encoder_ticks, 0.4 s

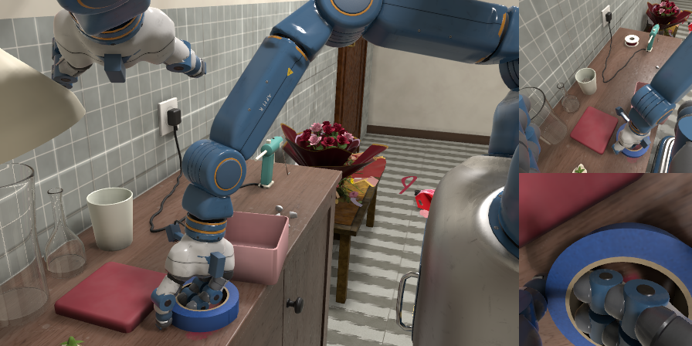R joints -23 79 8 76 139 -30 0, 490 161 814, 10 17 -98, -49 -85 -20, 15, tips 0 -50 119, 14 -12 102, -14 -12 102. L joints 20 17 -8 99 52 65 -28, 502 257 1187, 43 -76 -49, -88 -48 -2, 115, tips 0 72 116, 15 -71 117, -15 -71 117. Torso joints 233. Camera 174 712 1263, 34 -88 -35, -93 -36 0
1788,2946,2135,2916,3633,1708,2045,15,0,-50,119,14,-12,102,-14,-12,102,2278,2242,1960,3178,2637,2789,1725,115,0,72,116,15,-71,117,-15,-71,117,233

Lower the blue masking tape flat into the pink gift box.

1788,2888,2154,2956,3633,1688,2051,0,0,-23,115,19,-22,87,-18,-22,85,2278,2242,1960,3179,2637,2789,1725,115,0,72,116,15,-71,117,-15,-71,117,233
